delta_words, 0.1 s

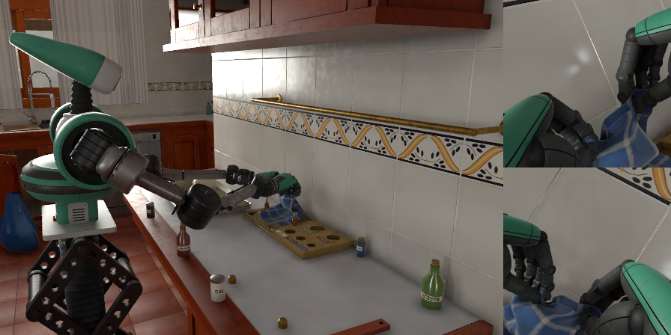R 141 465 1519, 40 74 54, 55 -66 51, 0, tips 14 49 120, 22 57 126, 4 54 125, -13 49 122, -28 51 109. L 124 489 1594, 66 70 -25, -74 67 -9, 0, tips 19 -49 120, 21 -62 127, 5 -50 123, -13 -50 122, -27 -51 109. Base. Camera 591, 0 23 97, 100 1 0

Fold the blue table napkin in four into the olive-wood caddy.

R left 12 down 8 near 6 ccw 2t505526484i498477490m500491495r500500500l500500500 L left 8 down 4 near 4 tipaway 3 tipleft 1t501475484i498527489m500505497r500500500l500500500
